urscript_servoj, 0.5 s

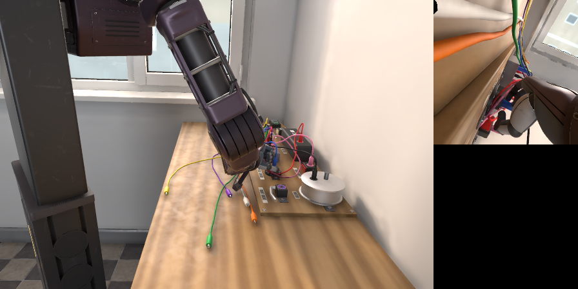R joints 15 29 -65 76 -75 -43 50, 496 -142 43, 81 -48 -35, 54 83 11, 13, tips 15 22 91, 14 57 91, 5 37 60, -9 34 55, -18 33 49. Torso joints 819. Base. Camera -184 -641 420, 60 71 -36, 77 -64 3
servoj([0.2680, 0.5145, -1.1415, 1.3306, -1.3129, -0.7573, 0.8691])
rq_move(215)
set_thumb([0.015, 0.022, 0.091])
set_index([0.014, 0.057, 0.091])
set_middle([0.005, 0.037, 0.060])
set_ring([-0.009, 0.034, 0.055])
set_little([-0.018, 0.033, 0.049])
set_torso([0.819])
set_base([0.000, 0.000, 0.0000])

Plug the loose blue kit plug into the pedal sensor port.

servoj([0.2571, 0.5188, -1.1397, 1.3556, -1.3030, -0.7669, 0.8476])
rq_move(219)
set_thumb([0.014, 0.023, 0.091])
set_index([0.015, 0.057, 0.091])
set_middle([0.005, 0.036, 0.064])
set_ring([-0.009, 0.034, 0.056])
set_little([-0.017, 0.033, 0.049])
set_base([0.000, 0.000, 0.0002])
